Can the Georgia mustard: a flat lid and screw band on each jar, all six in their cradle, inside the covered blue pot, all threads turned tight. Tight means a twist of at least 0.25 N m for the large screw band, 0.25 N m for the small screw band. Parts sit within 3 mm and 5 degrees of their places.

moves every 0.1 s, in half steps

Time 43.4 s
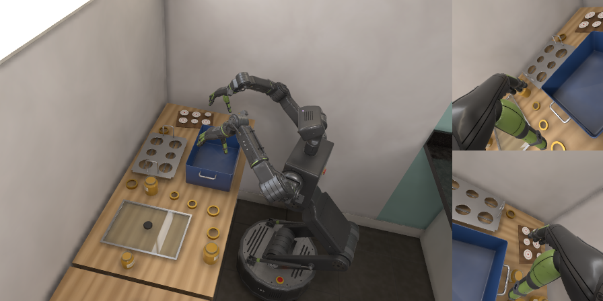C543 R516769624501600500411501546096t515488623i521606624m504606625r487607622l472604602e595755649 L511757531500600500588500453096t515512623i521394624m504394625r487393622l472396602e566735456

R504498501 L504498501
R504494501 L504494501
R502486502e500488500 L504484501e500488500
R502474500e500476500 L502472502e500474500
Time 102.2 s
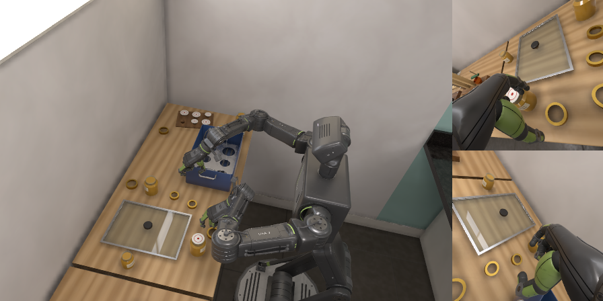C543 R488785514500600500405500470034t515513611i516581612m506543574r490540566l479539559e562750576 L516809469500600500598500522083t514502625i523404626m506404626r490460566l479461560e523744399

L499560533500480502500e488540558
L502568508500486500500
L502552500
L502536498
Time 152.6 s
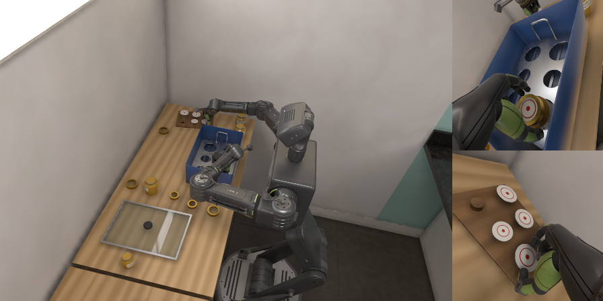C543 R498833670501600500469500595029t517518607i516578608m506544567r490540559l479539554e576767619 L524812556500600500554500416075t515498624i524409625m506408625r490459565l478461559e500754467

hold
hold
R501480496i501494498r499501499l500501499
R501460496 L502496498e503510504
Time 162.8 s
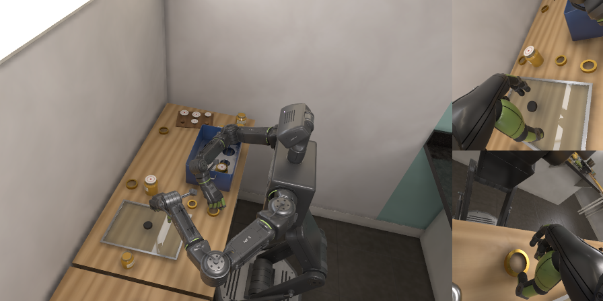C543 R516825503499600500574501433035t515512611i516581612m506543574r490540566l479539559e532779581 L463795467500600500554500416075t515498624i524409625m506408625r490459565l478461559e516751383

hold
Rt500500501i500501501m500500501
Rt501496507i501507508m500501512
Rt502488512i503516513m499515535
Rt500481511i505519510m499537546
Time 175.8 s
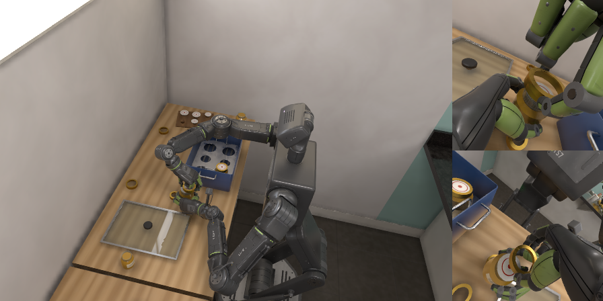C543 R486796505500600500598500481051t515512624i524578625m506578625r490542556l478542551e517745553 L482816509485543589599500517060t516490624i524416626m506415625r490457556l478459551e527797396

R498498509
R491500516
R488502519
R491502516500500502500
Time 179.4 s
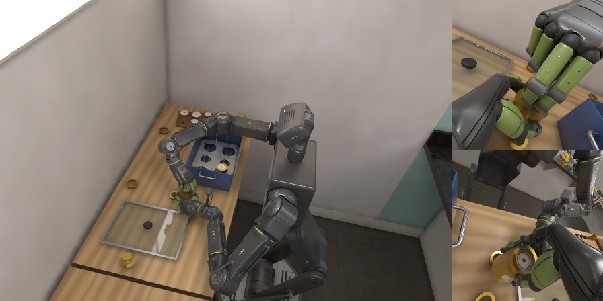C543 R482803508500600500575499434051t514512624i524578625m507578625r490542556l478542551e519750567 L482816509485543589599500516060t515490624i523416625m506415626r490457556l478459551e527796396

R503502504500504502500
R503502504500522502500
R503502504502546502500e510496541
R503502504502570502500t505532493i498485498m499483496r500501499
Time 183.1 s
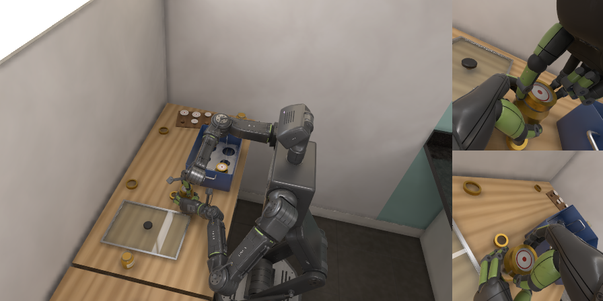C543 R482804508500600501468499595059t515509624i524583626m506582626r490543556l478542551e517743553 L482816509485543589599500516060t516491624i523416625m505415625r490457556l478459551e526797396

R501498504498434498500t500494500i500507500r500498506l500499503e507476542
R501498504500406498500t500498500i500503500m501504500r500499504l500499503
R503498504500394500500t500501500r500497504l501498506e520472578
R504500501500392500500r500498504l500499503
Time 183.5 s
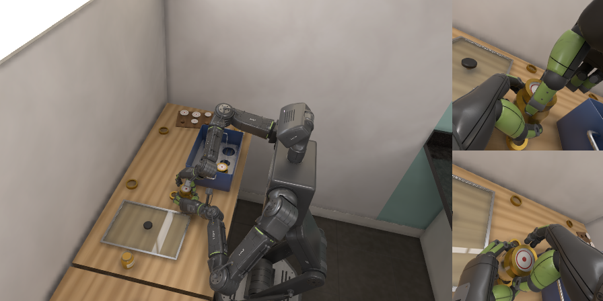C543 R482804509500600500415500553068t515505624i524588626m506588626r490540561l478539556e520738565 L482816509485543589599500516060t516491625i523416625m505415625r490457556l478459551e527796396

R502498502500390500500l500500503e535482591 Lt502468494
R502496502500390498500l500500502
R502498502500394498500r500500502
R502498502498398498500e539502568
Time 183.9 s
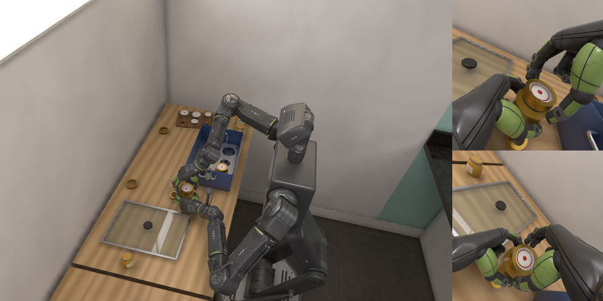C543 R482804508501600501403501476067t515506624i524588626m507588626r490539565l478539559e527736583 L482816509485543589599500517060t515491624i523416625m505415625r490457556l478459551e527797396

R502500502498408498500r500501501l501500501
R500496502498420500500r500501501
R500498500500428498500
R500498500500432498500
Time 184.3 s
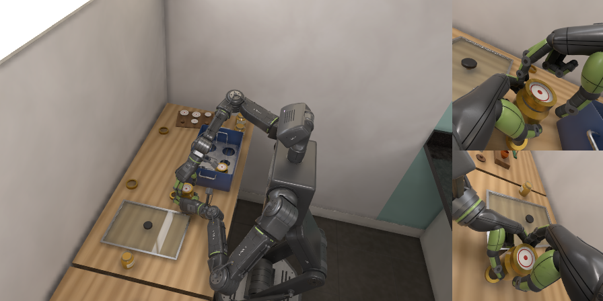C543 R482804509501600501432502426067t515506624i524588626m507588626r490540566l479539559e532735591 L482816509485543589599500517060t515491624i523416625m505415625r490457556l478459551e527797396

R502498500498434500500e501518506
R502498502498434500500
R502496500498428500500
R504498499500420500500e479554476
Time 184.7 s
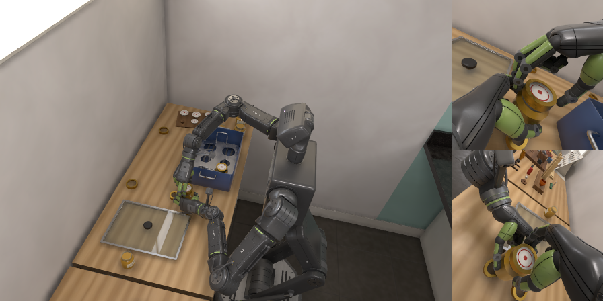C543 R482804509500600500476500403067t515506624i524587626m507588626r490540566l479539559e531742591 L482816509485543589599500517060t515491624i523416625m505415625r490457556l478459551e527797396

R504498499500414500500
R504496499500406500500e461534439
R504498499500396500500
R504496499498390500500e453512401 Lt501468494m501517496
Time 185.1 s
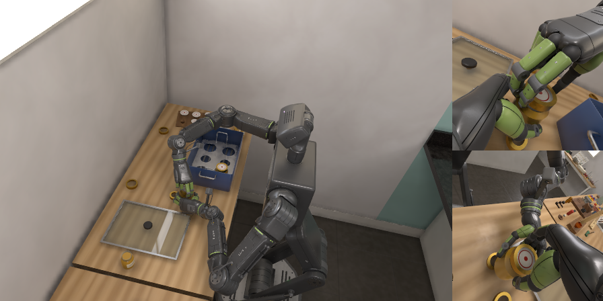C543 R482804509500600500546500411067t515506624i524587626m507588626r490540566l479539559e524750580 L482816509485543589599500517060t515491624i523416625m505415625r490457556l478459551e527797396

R504496499500390498500
R502498500500392500500
R504498499500396500500
R504496501502420502500e484490413
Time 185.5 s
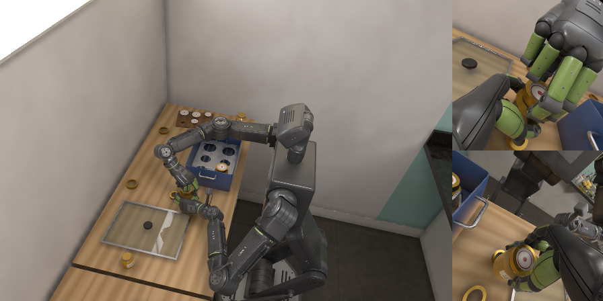C543 R482804508501600499595499467067t515506624i524587626m507588626r490540566l479539559e517751558 L482816509485543589599500517060t513490624i524416625m506415625r490457556l478459551e527797396

R503496504502450502500 Lt505468494
R501498506502476502500
hold
hold
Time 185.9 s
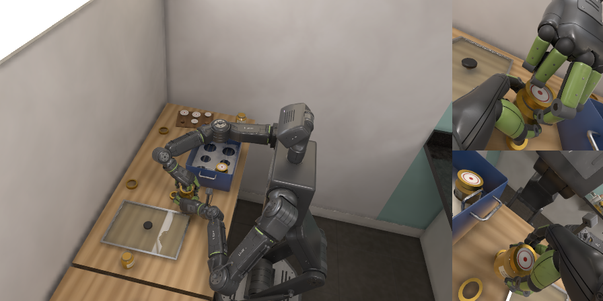C543 R482804509501600500599499483067t515506624i524587626m507588626r490540566l479539559e517750551 L482816509485543589599500517060t514490624i524416625m506415625r490457556l478459551e527797396

hold
Rt500505500i500497500m500495500
Rt500512500i500490500m500488500
Ri500490500m500488500
R504498501500502500500t500511500i500489500m500488500
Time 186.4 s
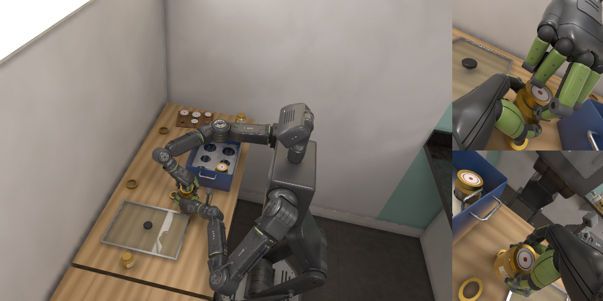C543 R482804508500600500598500483054t515512625i524581626m507581626r490540566l479539559e517750551 L482816509485543589599500517060t514490624i524416625m506415625r490457556l478459551e527797396

R504498501500520500500t500505500i500499500m500497499
R503498504500542502500t501518498i499495499m499493497r500500498l500500498
R503500504500564502500t503529494i498490498m499488495r500500497e509506562
R503500504500582502500t503531493i498487498m499485496l501500497
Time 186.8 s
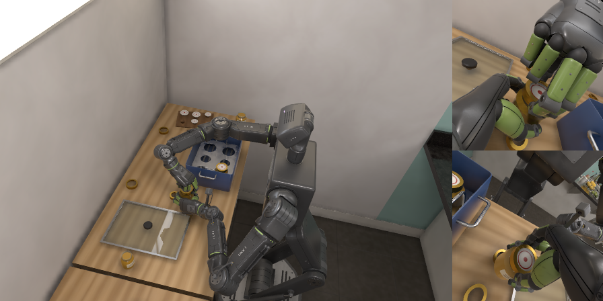C543 R482804508500600501590500456052t515513625i524580626m506580625r490540564l479539558e518751559 L482816509485543589599500516060t514490624i524416626m506415625r490457556l478459551e527797396

R503498504500594500500t503531493i499484498m500482496r500500497e526500595
R504498501498600500500r500500497l501500498 Lt505469494m499518496
R504498501498602502500r500500497l500500498
R504498501500602502500i498484497r500500497l500500498e543486587
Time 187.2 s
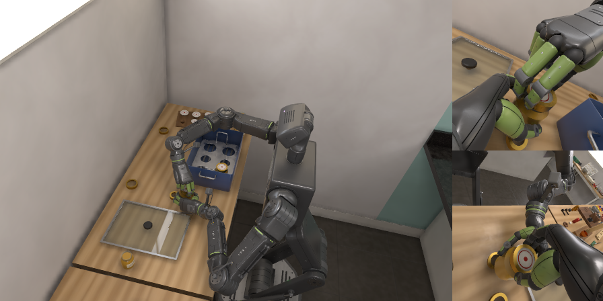C543 R482804509500600501539501408051t515514625i524580626m506580626r490540561l479539555e524750579 L482816509485543589599500516060t515490624i523416626m506415625r490457556l478459551e527797396

R502500502500600500500
R502500500498596500500r500501497l500501498e533446550
R502500500498582502500
R502498500500570502500
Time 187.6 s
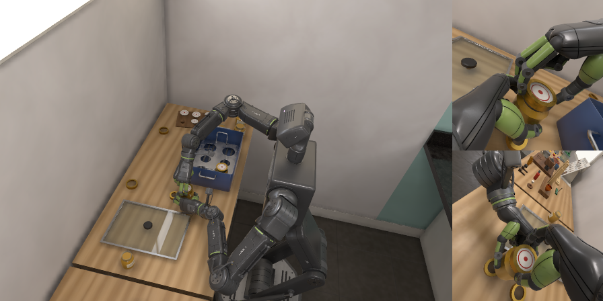C543 R482804509500600501472501404051t515513625i524579625m506580626r491541558l479540553e531740591 L482816510485543589599500516060t515490624i523416626m506415625r490457556l478459551e527797396

R502498500500564500500i498485498r499501499l500501498e510436498
R502500500498562500500
R502500502500560500500e500472490
R502500500500560500500t503532492r500501499e496518503
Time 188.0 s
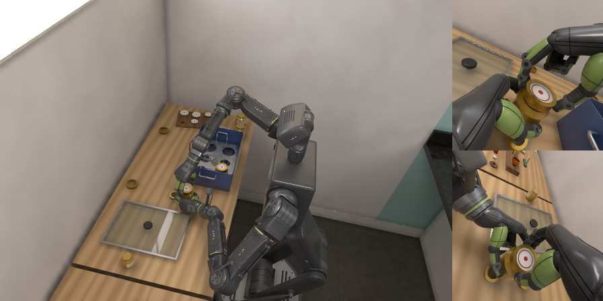C543 R482804509500600501433501426051t515513625i524580626m506580626r490541557l478541551e533729589 L482816509485543589599500516060t515491624i523416626m506415625r490457556l478459551e527797396

R502500502500564500500e491552504
R500500502500580502500e482558491
R500498502500594502500
R502498500500602502500
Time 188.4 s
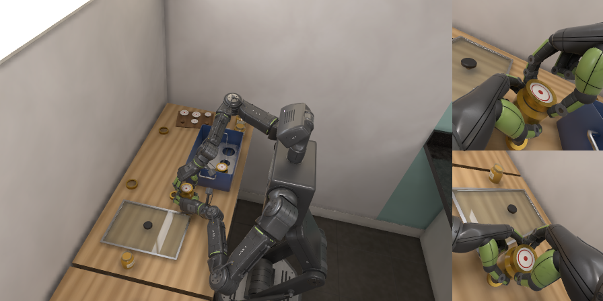C543 R482804509500600500404501473051t515514624i524580626m506580626r490542556l478541551e529738587 L482816510485544589599500516060t515491624i523416626m506415625r490457556l478459551e527797396

R502498498500604502500 Lt503468494
R502498498500604502500e460504414
R502498500500600500500
R502498502502590500500e473498420
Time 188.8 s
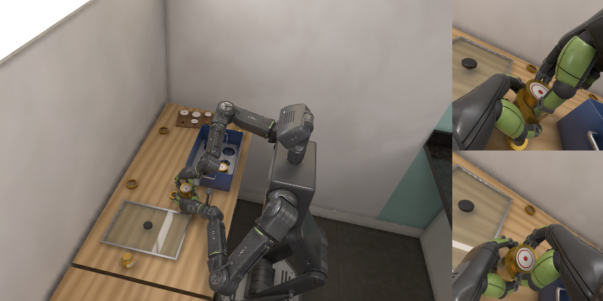C543 R482804508500600500411500545051t515514624i524580626m506580626r490542556l478541551e521740571 L481816509485543589599500517060t515490624i523416626m506415625r490457556l478459551e526797396

R504498501502576500500
R504498501502558500500
R504498501500542500500e493496465
R504498501500534500500e496482470
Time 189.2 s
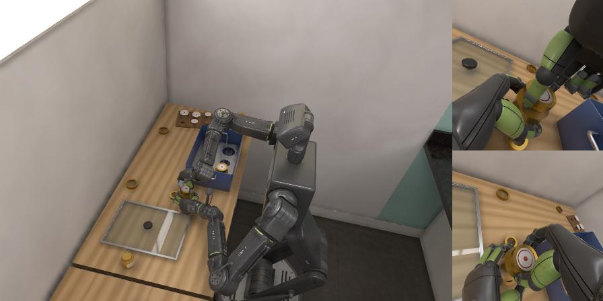C543 R482804508500600500439500579051t515514624i524580626m506580626r490542556l478541551e518740560 L482816509485543589599500516060t515490624i523416626m506415625r490457556l478459551e527797396

R504498501500532500500
R502498502500532500500e497496474
R502498502500532500500
R502496502500530500500e496516482
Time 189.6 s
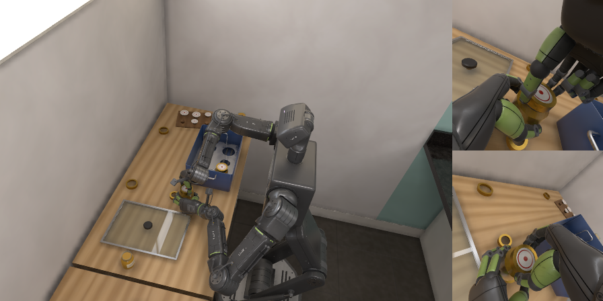C543 R482804509500600501460499592051t515514624i524580626m506580626r490542556l478541551e517738554 L482816509485543589599500516060t515490624i523416626m506415625r490457556l478459551e527797396

R504498501498528500500e496530489
R504498501498518500500
hold
L502498502500498500500
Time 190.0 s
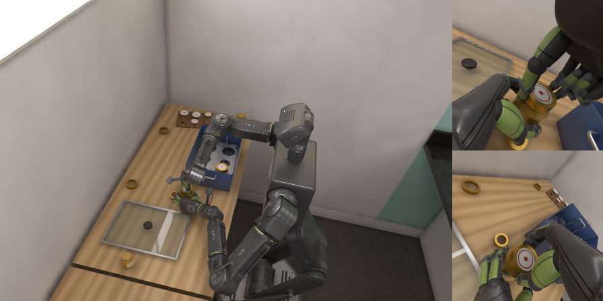C543 R482804509500600500472500596051t514514624i524580626m506580626r490542556l478541551e517742553 L482816509485543589599500516060t514490624i523416626m506415625r490457556l478459551e527796396

Rt505531492r500501500
hold
R502496502500502500500 L502496502
R502496502500510500500
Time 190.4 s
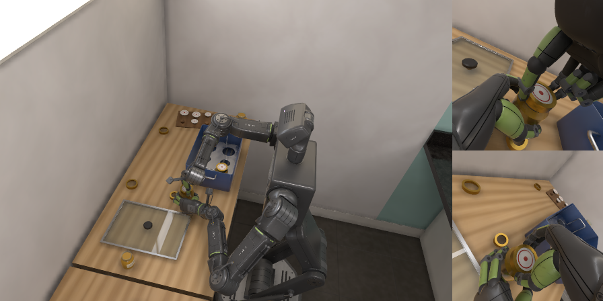C543 R482804508500600501472500596051t515514624i524580626m506580626r490543556l478541551e517742553 L482816509485543589599500517060t514490624i523416626m506415625r490457556l478459551e527797396

R502498502500518500500
R502498502498520500500
R502496502498518500500
R502496502500512500500 Lt506468494m500518496
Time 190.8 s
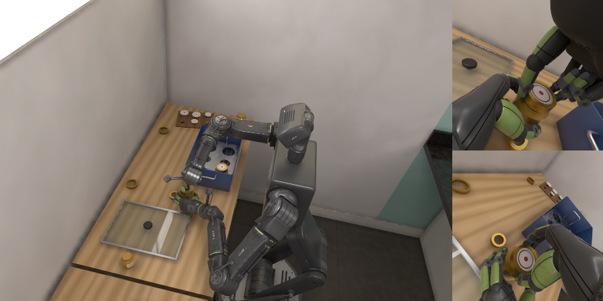C543 R482804509500600500485500599051t513514624i524579626m507580626r490543556l478541551e517744551 L482816509485543589599500516060t513490624i524416626m506415625r490457556l478459551e527796396

Rt507531493
hold
hold
R504498501498508502500t508532493i497485497
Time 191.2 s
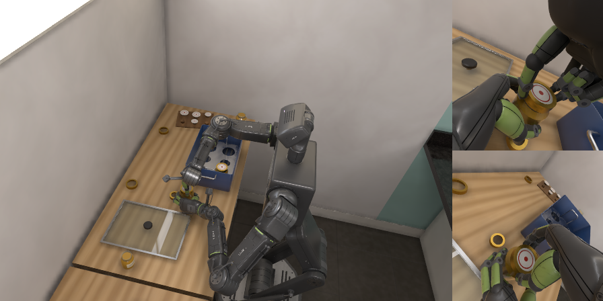C543 R482804509501600501486499599051t513514624i524579626m507580626r490543556l478541551e516744550 L482816509486543589599500516060t514490624i524416626m506415625r490457556l478459551e527796396

R502498502498512502500
Lt507468494i498516498
Rt509532493
R504496501
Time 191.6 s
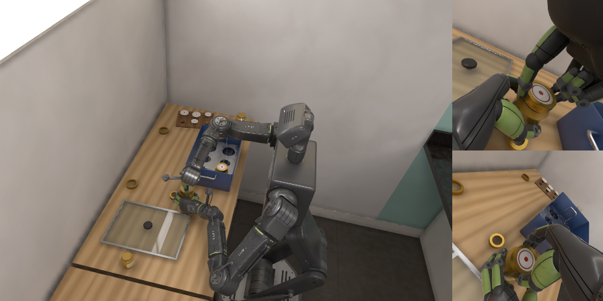C543 R482805509500600501490499600051t512513624i524579625m507580626r490543556l478541551e516744550 L482816509486543589599500516060t514490624i523416626m506415625r490457556l478459551e527796396

R502498502500500500500 L502496502500500500500
R502498502t510532493
hold
hold
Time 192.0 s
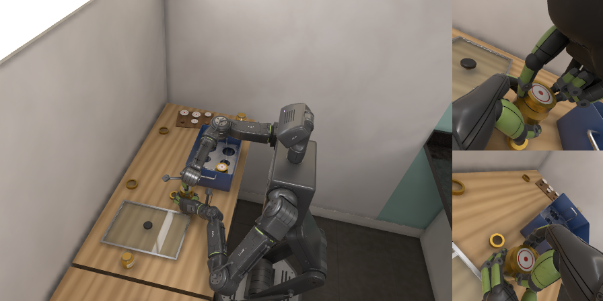C543 R482805508500600501489499599051t514513624i524579625m507580626r490543556l478541551e516744550 L482816509487544589599500515060t514491624i523416626m506415625r490457556l478459551e527796396

L502496502500496500500t508468494
L502498502500498500500t506476497i499512499m500513498
R502498502498492500500t510533492m499483495 Lt502492500i500504500m500505500
R502498502500484500500 Lt500501500i500499500m500499500
R502496502500482500500 Lt500503500i500497500m500497500
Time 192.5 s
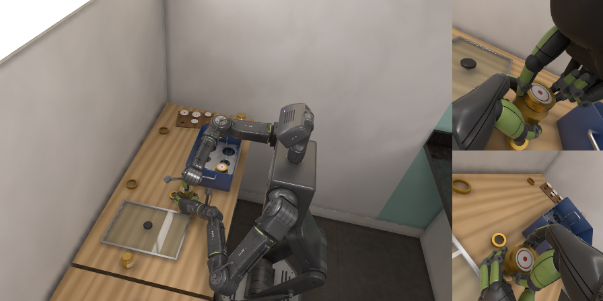C543 R482805508500600501481499598051t520513624i523579625m506578625r490543556l478541551e517744551 L481816509487543589599499515063t514492624i523415626m506413626r490457556l478459551e527796396

R503496504500484500500t504533492m500485496 Lt500505500i500495500m500495500
R503496504500490502500 Lt500517499i500484499m500484499r500502504l500501502
R502496502500496502500t497533493 L504498501t501514500i500484499m500482499r500501504l500502505
Lt501508500i500492500m500492500r500502507l500501504
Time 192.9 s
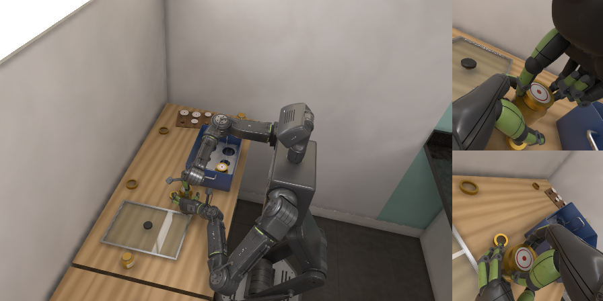C543 R482805509499600501474499597051t522513624i523580625m506578625r490543556l478541551e517743552 L482816509486543589599499516095t515507624i524398625m506396625r490459559l478460555e527796396

Rt496532493 Li500501500m500501500
Lm500505500r500500504l501500502
Lr500500502
R504494501 Lr500500502l500500502
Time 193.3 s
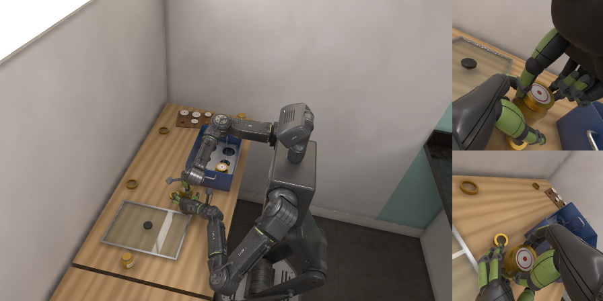C543 R482805508500600501474499597051t519513624i523580625m506578625r490543556l478541551e517743552 L482816509486543589599499516091t515506624i523401625m506400625r490459564l479460557e527796396

R504492501t498532493i499485498 Lr500500502l500500502
hold
R502494502 Lr500500501
hold
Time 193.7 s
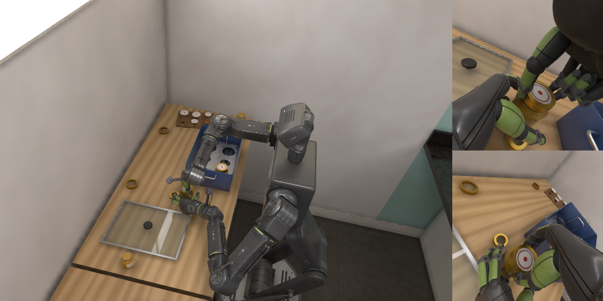C543 R482804508500600501474499597051t516513624i523579625m506579625r490543556l478541551e517743552 L482816509486543589599499516091t515506624i523401625m506400625r490459566l478460559e527796396

Ll500501501
R502488502 L504496491
R502474502 L508492472
R505454503t500532492 L512488450
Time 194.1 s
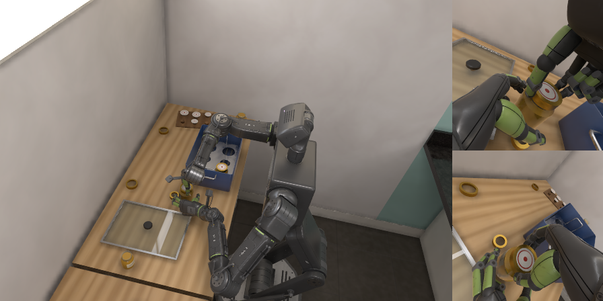C543 R482801509500600501475499597051t516513624i523579625m506579625r490543556l478541551e517742552 L482815505486544589599500516091t515506624i523401625m506401625r490460566l478461560e528795393

R505432505498498500500e506454509 L515484434l501500500
R509416514500488500500e514422520 L511480432
R518406529500472500500e529394539 L505472446
R529412551500458500500e541398569 L488474453494498499500
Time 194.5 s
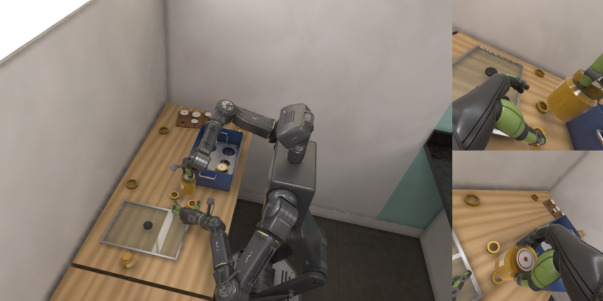C543 R484784512499600501461499592051t515513624i523579625m506579625r490543556l478541551e520727557 L484811491486544589599500516091t515506624i523401625m506401625r490460566l479461560e534787381

R539428570500448498500e551424598 L465480450483498497500
R543448581500442498500e557458617 L445488442471496496500
R546464586500440498500e567482627 L432492428458494492500
R549476588500440500500e581500632 L427494421449492490500
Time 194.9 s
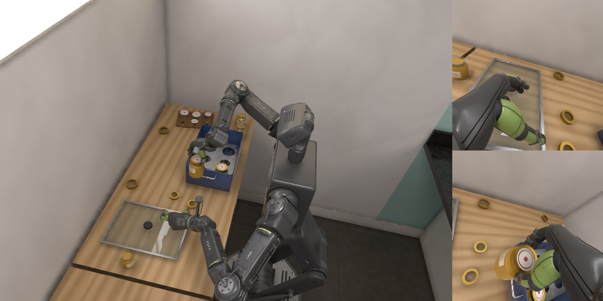C543 R493775530500600500426500567051t515513624i523580625m506580625r490543556l478541551e533716581 L471809477485565575598500520091t515506624i523401625m506401625r490460566l479461560e531773376

R551488588500440500500e595516632 L426494421445492489500
R551494589500440498500e613532630 L427494423445494489500
R552498591500440498500e629548622 L427494423444494487500
R552500591500440498500e645562609 L429496425446492487500
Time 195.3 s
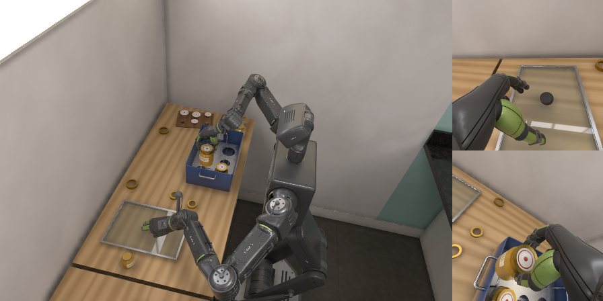C543 R504774548500600500404500529051t514513624i523580625m506580625r490543556l478541551e556722609 L455810459489590542597500525091t515506624i523401625m506401625r490460566l479461560e524762377

R552502591500440498500e657570590 L427496425446492487500
R552504591500440498500e663574566 L427500423448494486500
R552504591500438500500e660574541 L427498421452494487500
R551504589500438500500e643566517 L434500426463494489500
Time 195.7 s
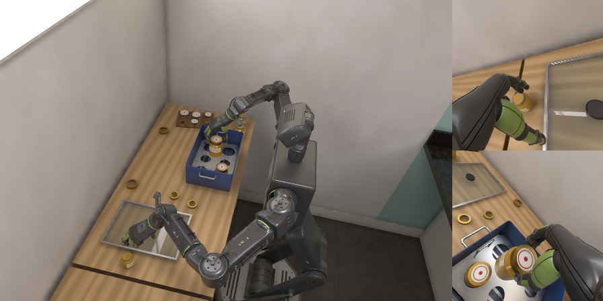C543 R514776568500600499401500484051t514513624i523580625m506580625r490543556l478541551e590737623 L439810441498600508595500530091t515506624i523401625m506401625r490460566l479461560e515758385

R551502588500438500500 L443498432476496495500
R551502588500438500500 L454500444487498499500
R551502588500438500500 L467500460
R550500586500442500500 L481500475
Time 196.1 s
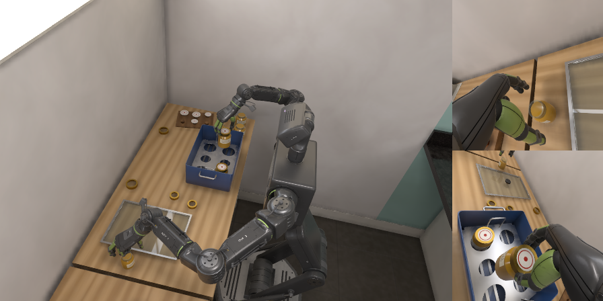C543 R525777587500600499417499444051t514513624i523580625m506580625r490543556l478541551e612748623 L430810431500600500595500531091t515506624i523401625m506401625r490460566l479461560e512757388

R550502582500450500500
R543510571502464500500
R532518555502478500500
R521534532
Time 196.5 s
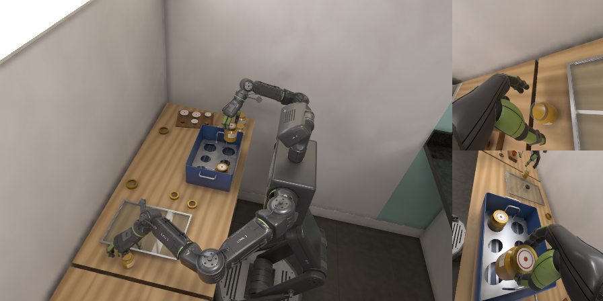C543 R533781601500600499432499427051t514513624i523580625m506580625r490543556l478541551e618751621 L430810430499600500595501531091t515506624i523401625m506401625r490460566l479461560e513757388

R511552512502496500500
R504558501
R502556498e505508497
R502548498
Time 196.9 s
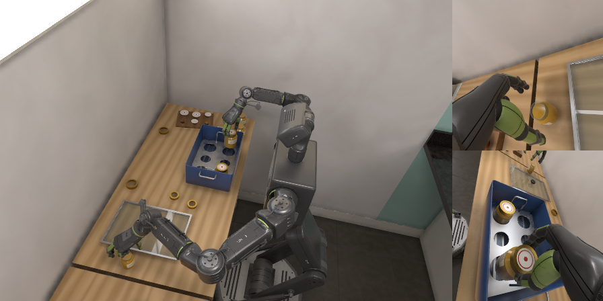C543 R533794602500600500433500426051t514513624i523580625m506580625r490543556l478541551e621752620 L429811430499600500595501531091t515506624i523401625m506401625r490460566l479461560e513757388

R502536498
R504524497
hold
hold
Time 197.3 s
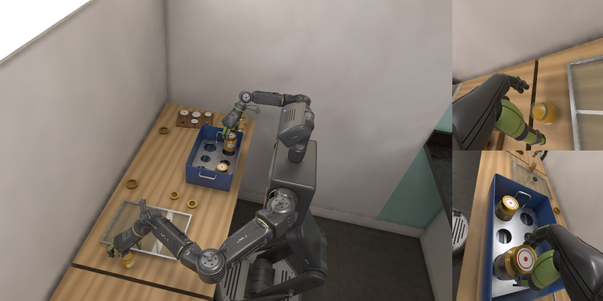C543 R533799602500600500433500426051t514513624i523580625m506580625r490543556l478541551e621752620 L430811430499600500595501531091t515506624i523401625m506401625r490460566l479461560e513757388

R502494498
hold
hold
hold
R501496496 L503498495
